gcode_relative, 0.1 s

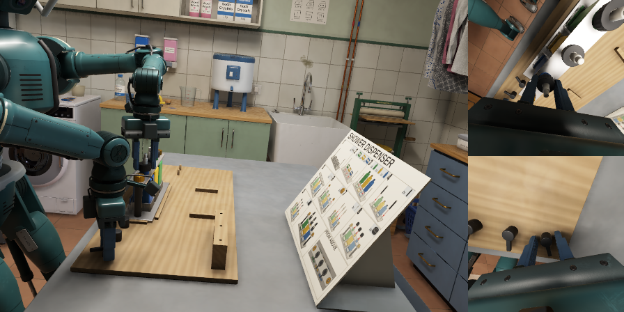R 389 -305 27, 0 0 -100, 41 -91 0, 35. L 410 -72 138, 0 0 -100, 89 45 0, 32. Base. Camera 590 -981 426, 5 96 -26, 99 -2 10

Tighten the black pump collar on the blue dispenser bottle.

T2 G91 G1 X-0.1 Y0.5 Z0.7 A0.1 B0.0 C-0.2 S47.1
